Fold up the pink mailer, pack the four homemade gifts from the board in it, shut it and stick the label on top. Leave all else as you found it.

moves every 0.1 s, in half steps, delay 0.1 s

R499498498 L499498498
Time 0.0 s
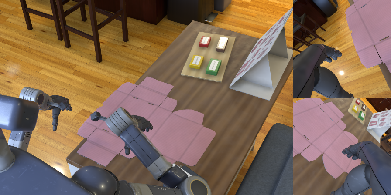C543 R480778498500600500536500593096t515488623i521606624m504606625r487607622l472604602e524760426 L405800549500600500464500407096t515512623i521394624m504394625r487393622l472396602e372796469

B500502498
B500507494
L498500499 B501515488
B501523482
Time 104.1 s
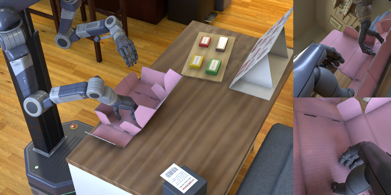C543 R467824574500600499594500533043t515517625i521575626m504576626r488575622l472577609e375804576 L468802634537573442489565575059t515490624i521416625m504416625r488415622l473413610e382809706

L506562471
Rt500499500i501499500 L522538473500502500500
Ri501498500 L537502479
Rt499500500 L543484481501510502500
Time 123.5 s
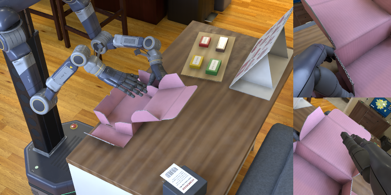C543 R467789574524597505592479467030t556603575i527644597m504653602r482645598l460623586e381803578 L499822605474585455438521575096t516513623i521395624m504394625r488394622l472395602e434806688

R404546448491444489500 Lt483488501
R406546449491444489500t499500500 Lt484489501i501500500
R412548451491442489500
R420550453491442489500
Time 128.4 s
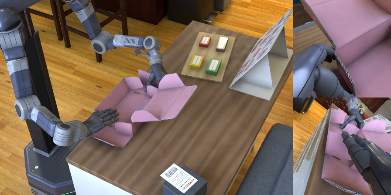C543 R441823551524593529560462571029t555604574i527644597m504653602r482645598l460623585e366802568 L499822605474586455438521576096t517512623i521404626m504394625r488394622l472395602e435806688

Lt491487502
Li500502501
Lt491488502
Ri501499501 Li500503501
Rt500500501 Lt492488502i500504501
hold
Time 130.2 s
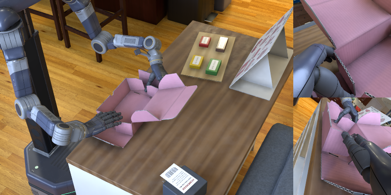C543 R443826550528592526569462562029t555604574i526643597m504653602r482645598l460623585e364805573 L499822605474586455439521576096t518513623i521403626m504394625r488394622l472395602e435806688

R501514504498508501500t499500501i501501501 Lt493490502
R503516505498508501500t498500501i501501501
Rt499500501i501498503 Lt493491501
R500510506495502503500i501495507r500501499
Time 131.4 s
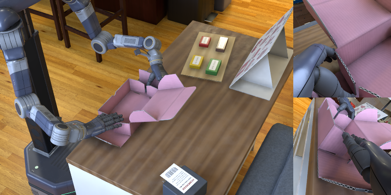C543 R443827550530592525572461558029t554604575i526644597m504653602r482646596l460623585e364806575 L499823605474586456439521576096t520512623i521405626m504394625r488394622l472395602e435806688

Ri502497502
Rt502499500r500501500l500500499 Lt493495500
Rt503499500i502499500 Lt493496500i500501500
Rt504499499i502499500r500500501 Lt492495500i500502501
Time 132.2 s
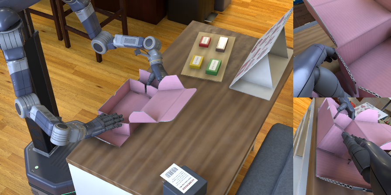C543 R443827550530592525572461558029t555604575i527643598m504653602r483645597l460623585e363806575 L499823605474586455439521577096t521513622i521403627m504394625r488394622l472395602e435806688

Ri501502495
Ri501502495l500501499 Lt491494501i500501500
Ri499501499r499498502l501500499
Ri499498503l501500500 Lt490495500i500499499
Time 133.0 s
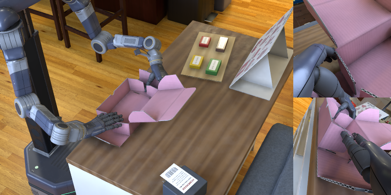C543 R443828551530592524572462558031t557603574i526646594m504653602r483645597l459623585e363806576 L498823605474586455439521577096t520513622i521401626m504394625r488394622l472395602e435806688

Rl502500500
Ri501498502r498498502l502500501 Lt490494501
Ri501497503r498499501l502499501 Lt489494501i500499500
Rl502500500
Rr498498502
R499506504501500504500i502498503r498498502l502501499
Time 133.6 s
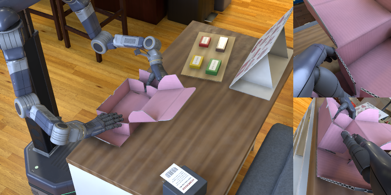C543 R443828550530592524572462558030t557604574i526643596m504653602r483646597l460622586e363806576 L498822605474586455439521576096t520513622i521394624m504394625r488394622l472395602e435806688

R499508504
R499508504502500507500r497498502
R499508504502498507500i502497503
R501510504r497497503
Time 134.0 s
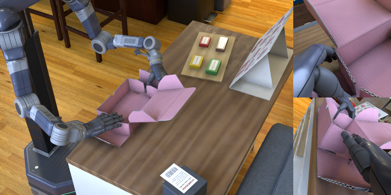C543 R443828551529592526573461557030t556604574i526645596m504653602r483646597l460623585e364806575 L498822605474586455439521576096t520512622i521394624m504394625r488394622l472395602e435806688

R501510504501498504500i502497503
Ri502497503
Rt499500500l502499502 Lt489495500
hold
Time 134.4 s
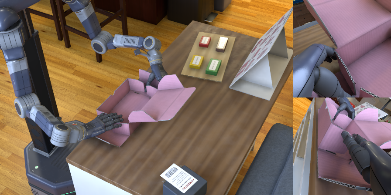C543 R443828551529592527572460556029t556604574i526643597m504653602r483645597l460623584e364806575 L498822605474586455439521576096t520512622i521394624m504394625r488394622l472395602e435806687

Ri503497503r497497504
Rt498501500i503497504
R501510502496500505500 Lt489495500
R501512502r497496504
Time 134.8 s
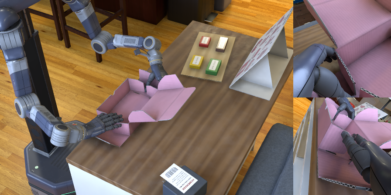C543 R443828551529592527572460556029t556604574i527643597m504653602r483646596l460623586e363806576 L498822605474586455439521576096t520512622i521394624m504394625r488394622l472395602e435806688

R501514502496498505500i502497503r497497503 Lt489494500
R501514504496498505500i502497503r497496504
Lt490494501
hold
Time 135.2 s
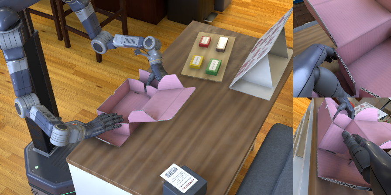C543 R443828551530592526572460556029t555605574i527644596m504653602r483645597l460623586e363807576 L498822605474586456439521577096t520512622i521394624m504394625r488394622l472395602e435806688

Rr496496504
Rl501500500
Rt500499501
L490528497t491490503i500502501m500503500r500503500l500502501
Ri503497504l502500500 L496516501t494480503i500510501m500511500r500511500l500508504
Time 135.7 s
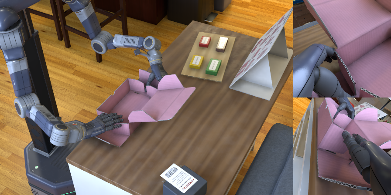C543 R443828551530592526572460556029t555604574i527644596m504653602r482644598l460623585e363807576 L498822605474586455439521576096t520512622i521394624m504394625r488394622l472396602e435806688

L500500506t495481502i500511501m500512500r500512500l500508504
Rt499500501 L508476515t495484501i500512500m500512500r500512500
R499512504i503497503 L512454522t497491499i500511500m500512500r500512500l501506503
Rt498501500 L510442530497504495500t500498500i500503500m500503500r500506500l501507503
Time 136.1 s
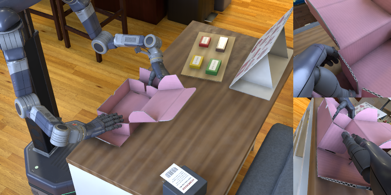C543 R443828550530592526572460556030t555604575i527644596m504653602r482645597l460623585e363807576 L500819607474585454439523576071t515494625i521408625m504408625r488408622l472404606e435806688

Rt500500499 L506440531504510495500t501478498i500513500m500508500r500505500l500509502
Ri502496504 L500444529508520494500t502462492i500520498m500511498l500506501
Ri502496505 L492450527515532492500t499502500i500500499m500501500l500501500
Rt502500500r498497504 L489456526518540488500t499513501i500497500m500502500r500505500l500503500e560462502
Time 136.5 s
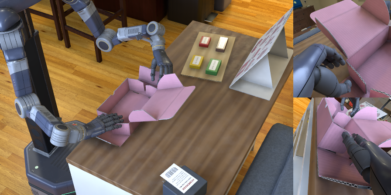C543 R443828550530592526573461556030t555604574i527644596m504653602r482644597l460623585e363807576 L500805614473589464453521586030t516468621i521426625m504420624r488415622l473413609e444802688

Rt503500500 L488460528518544486500t499523503i500490501m500496501r499500500l500501500
Rt502500500i502496504 L488470530514546485500r500499500l499500500
Rt500500499i502495505 L489482532509548484500r500498500l500498500
Ri502497504r498497504 L492494535503548480500
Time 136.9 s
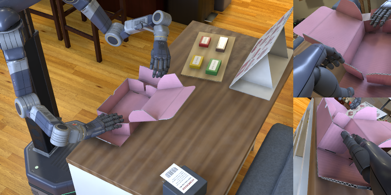C543 R443828550530592526573460556030t557603574i527643597m504653602r482646597l460623585e363806576 L497799622475595483488514598059t515490624i521416626m504416625r488415622l472413609e454794689

Ri502497504 L494502538498546479500
Rt499501500i502496504r498495505 L494508538495546480500
Rt499501500i503496504r498493507 L495510540493548479500
Ri503497503 L495510540493548479500
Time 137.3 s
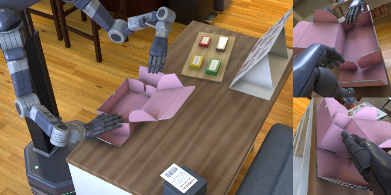C543 R443828550530592526573460556030t556604574i526643597m504653602r483645597l460622585e363806576 L497800629484598488522515596060t515491625i521416626m504416625r488415622l473413609e456793691

Ri503496503r497497503 L493510540495546480500e515488529
Rt500499500 L495508526497532487500e513490528
Rl502500500
Rt499500501i502496504 L499500502500502500500
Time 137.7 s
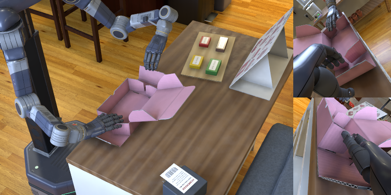C543 R443828550530592526573461556029t557604573i527642598m504653602r483644598l460623585e363807576 L496802636493599488549514586060t515491625i521416626m504416625r488415622l473413609e459791696

Rt501499501r497498503
Rt500500501i502497504l502500501
R498512506t498500501
R498514508496500505500t497501501r497494506
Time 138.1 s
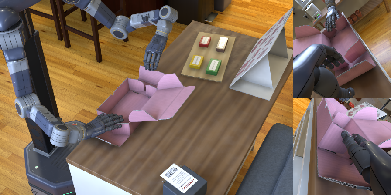C543 R443828550530592526572460556029t557604574i527642598m504653602r482647595l460623586e363807576 L496802636493599488549514586060t515491625i521416626m504416625r488415622l473413609e459791696

R498516508i502497504r497493507l502501499
R496518507496498505500i502498503r497494505
Rt499500501r497497503
Rr497497503l503501499
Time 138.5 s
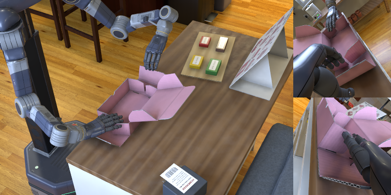C543 R443829551531592526573460556029t554605574i526645595m504653602r482644598l459624584e363807577 L496802636493599488549514586060t515491625i521416626m504416625r488415622l473413609e459791696

Ri503496504r497496504
Rr497496505
Ri504495505r497497504l503500500 Lt500497500i500502500m500502500r500502500l500502500
Rt500499501i504495506r498496505 L496500499501500498500t500495500i500504500m500505500r500505500l500505500
Rt501499501i504495506l503499501 L493502496t500495500e500500506
Rl504498502 L490504493502498499500t500496500i500505500m500505500r500505500l500504500e501498511
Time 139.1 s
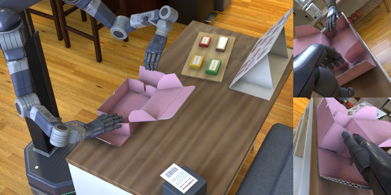C543 R443829551531592526573460556029t555604575i526644595m504653602r482646596l459624584e363807577 L496802636493599488549514586056t515488625i521418626m504418625r488417622l473416609e458791696

Ri504494507 L491504493502498499500t500496500i500505500m500505500r500505500l500505500e502498509
Rt501500500r497495506l504498503 L491506493502500499500t500496500i500505500m500505500r500505500l500505500e499502504
L491510495t500496500i500506500m500505500r500505500l500505500e496504501
Rt502500499 L491516493t500496500i500506500m500505500r500505500l500505500
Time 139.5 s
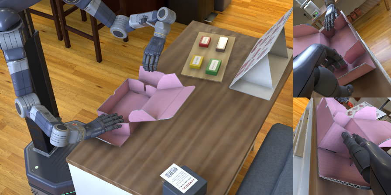C543 R443829551531592526573460556030t555604575i526644596m504653602r482646596l460623585e363807577 L494804634495599490549511586043t515483625i521424626m504425625r488424622l473423609e458791698

Rt500500499r497496505 L493520494t500496500i500506500m500505500r500505500l500505500
Rt502500499i504494507 L493524494501500498500t500496500i500506500m500505500r500505500l500505500
Rr497495505 L495530495t500495500i500506500m500505500r500505500l500505500
Rr497493507 L495530496t500495500i500506500m500505500r500505500l500505500
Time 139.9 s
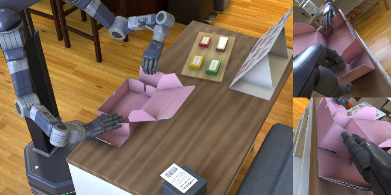C543 R443829551531592525573460556030t555604575i526645596m504653602r482647595l460622586e363807577 L493808633495599490549511586033t515479625i521431626m504430625r488430622l473428609e456793698

Rt501500499i504491509 L495528496t500495500i500506500m500505500r500505500l500505500
Rt502500499i505491509r497494505l503500500 L497522497t500495500i500506500m500505500r500505500l500505500
L499516498t499495500i500507500m500505500r500505500l500505500
Rt500500499i504495504r498497503l502500500 L498512499t499495500i500507500m500505500r500505500l500505500
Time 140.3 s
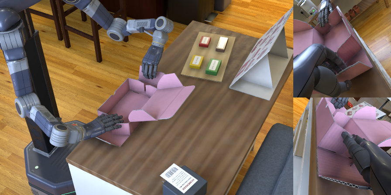C543 R443829551531592526573460556028t557604574i528641599m504653602r482642600l462622586e363807577 L492814631495599490549511587019t516472625i521439626m504437625r488437622l473435609e454795698

Rt499500500i503496503l501500500 L498508499t499500500i500507500m500505500r500505500l500505500
Ri503497502 Li500507500m500505500r500505500l500505500
Ri502496503r498498502 Lm500505500r500505500l500505500
Rl501500501 Lm500505500r500505500l500505500
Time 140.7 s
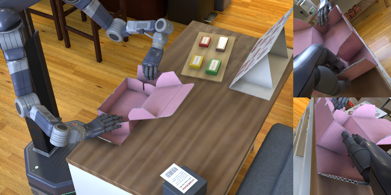C543 R443829551530592525573461556028t556604574i528641599m504653602r482643599l461623585e363807577 L492816631495599490549511586011t515471625i521447626m504443625r488443622l473441609e453795698

Ri501497503r499499502 Lt501497500m500503500r500505500l500505500
L495492496502498501500t501490498i500504498m500501499
Rr499499502l501501499 L490480491504498499500t502481495i499508497m500503498
Rr499498502l501500500 L486470482507500496500t503473490i499514494m500505497r500505500l500504500
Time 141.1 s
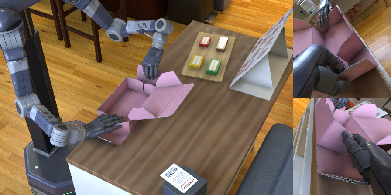C543 R443830551530592525573461556028t556604574i528641599m504653602r482644598l461623586e363807577 L492815631495599491548510587005t515469625i521451625m504447625r488448622l472447609e453795698

Ri501497504 L483462472510502493500t503474489i498516493m501506497l500504500
Ri500498504l501501499 L479460465513500491500i500518492r501505497l501503499
Rt499500500r499499500l502502498 L476464460515500492500t504474489r501506497l502504499
Ri499496505r499500500l503500499 L469470454515500492500i498515493m500502500r501504498
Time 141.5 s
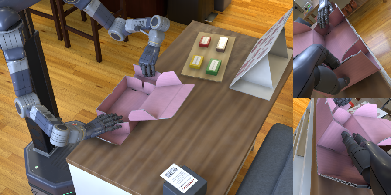C543 R443829551530592525573461556030t557603574i529644595m504653602r482643599l459623586e363807577 L489808626500600499549501587000t515466624i521453624m505451623r488452622l472449610e457792694

Ri500497503r499499501l503500499 L468476452515500490500t503473489r500502499l501502499
R497508503t503499500i502498503r499498503l502501499 L476486466510500494500r500503499l501503499
Ri502498503r499498502l502499501
Rt500501500
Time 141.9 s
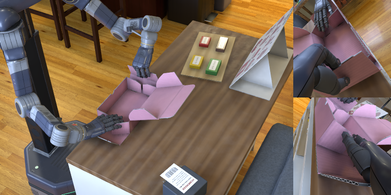C543 R443830551530592525573461556030t556604574i526644597m504653602r482645597l460624584e363807577 L484802618507599511549487586000t515466624i522454624m505452624r487452622l472450610e461788687

Ri503497503r499499502
Rr499500501l503499501
Ri503496504l502500500
R495510505t499500500i503496504r499497503
